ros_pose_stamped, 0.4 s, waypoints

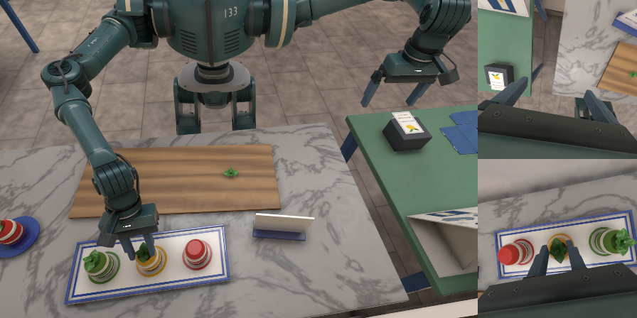R 686 -173 958, 42 7 -91, 15 -99 -1, 35. L 400 448 1149, 0 0 -100, 0 -100 0, 110. Base. Camera 870 27 1585, -57 6 -82, 6 100 3
right_pose: {position: {x: 0.6861, y: -0.1727, z: 0.9584}, orientation: {x: -0.973, y: -0.073, z: -0.216, w: 0.019}}
right_gripper: {position: 0.0346}
left_pose: {position: {x: 0.3996, y: 0.4480, z: 1.1489}, orientation: {x: -1.000, y: 0.000, z: 0.000, w: 0.000}}
left_gripper: {position: 0.1100}
base: {forward: 0.0000, left: 0.0000, turn_left: 0.000}

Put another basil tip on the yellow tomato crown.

right_pose: {position: {x: 0.6865, y: -0.1724, z: 0.9529}, orientation: {x: -0.974, y: -0.074, z: -0.215, w: 0.017}}
right_gripper: {position: 0.0338}
base: {forward: 0.0000, left: -0.0002, turn_left: 0.000}
